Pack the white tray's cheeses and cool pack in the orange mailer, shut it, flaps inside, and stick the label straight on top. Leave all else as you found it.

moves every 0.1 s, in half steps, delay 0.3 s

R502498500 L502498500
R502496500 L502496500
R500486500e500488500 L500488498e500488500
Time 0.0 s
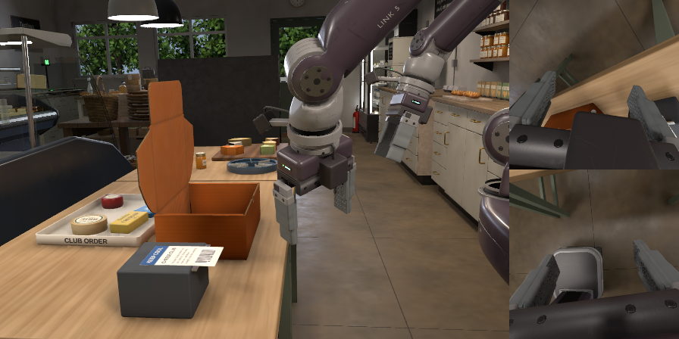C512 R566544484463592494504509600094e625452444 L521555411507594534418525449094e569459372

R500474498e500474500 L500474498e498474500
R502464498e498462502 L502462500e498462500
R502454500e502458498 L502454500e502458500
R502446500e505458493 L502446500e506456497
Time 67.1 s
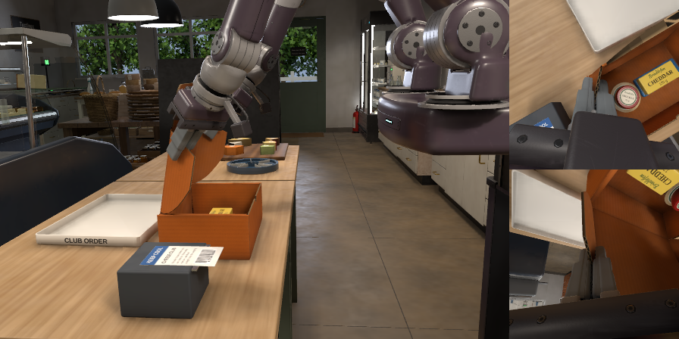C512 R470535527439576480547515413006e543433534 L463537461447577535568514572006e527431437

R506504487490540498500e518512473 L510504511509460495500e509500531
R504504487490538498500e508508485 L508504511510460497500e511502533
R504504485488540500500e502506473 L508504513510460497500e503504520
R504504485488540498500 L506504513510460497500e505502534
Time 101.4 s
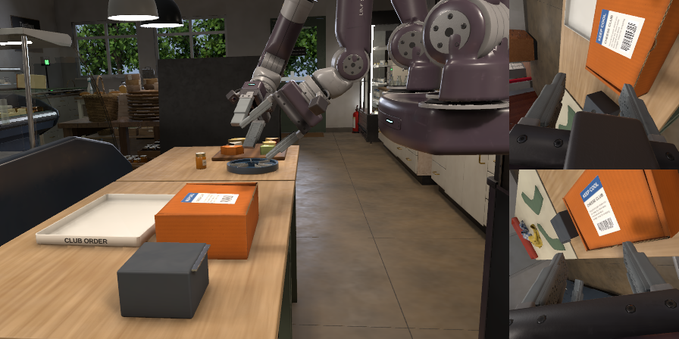C512 R492535515467567433529574560070e548439541 L499534478422562508562578493070e555430462

hold
hold
hold
hold
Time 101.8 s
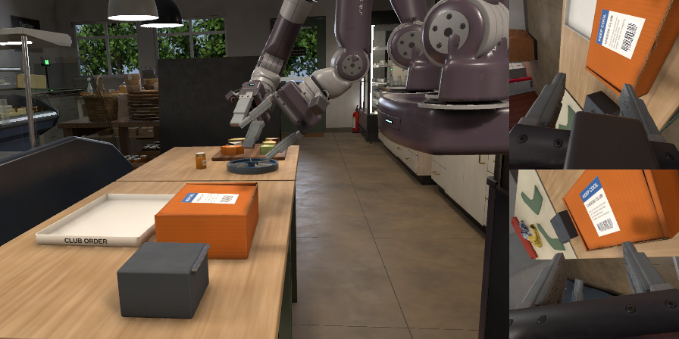C512 R492535515467567433529574560070e547439541 L499534478422562507562578493070e555430463

hold
hold
hold
hold
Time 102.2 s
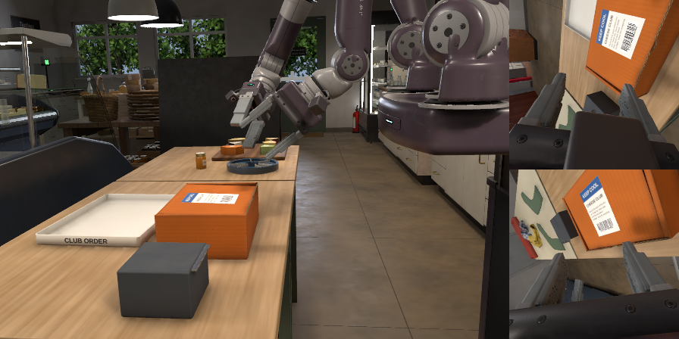C512 R492535515467567433529574560070e547439541 L499534478422562507562578493070e555430463

hold
hold
hold
hold
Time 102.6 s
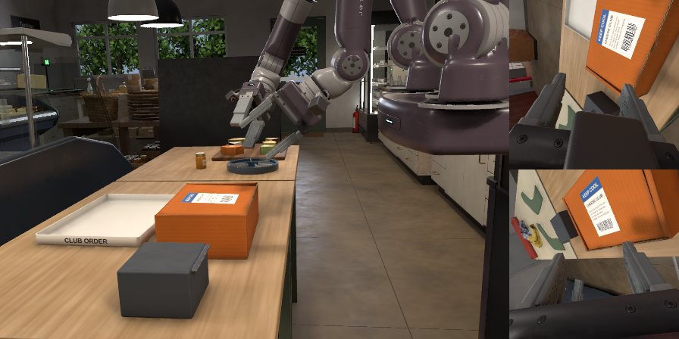C512 R492535515467567433529574560070e547439541 L499534478422562507562578493070e555430463

done
